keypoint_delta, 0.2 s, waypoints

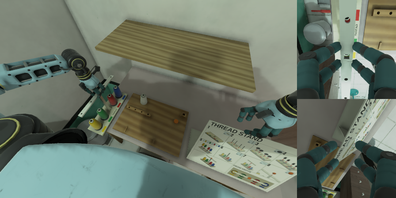R 381 395 131, 1 100 0, 11 0 -99, 29, tips 19 -23 131, 19 23 131, -19 23 131, -19 -23 131. L -287 494 348, 1 100 0, 93 -1 -36, 16, tips 19 17 130, 19 -16 131, -19 -16 131, -19 16 131. Base. Head 18 58. Camera 729, 0 85 53, 100 0 0

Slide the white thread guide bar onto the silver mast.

R500500500499500505500500496t500500500i500500500m500500500r500500500 L500504500486499506514499495t500486495i500522490m500523489r500476489 B500500500 E499500
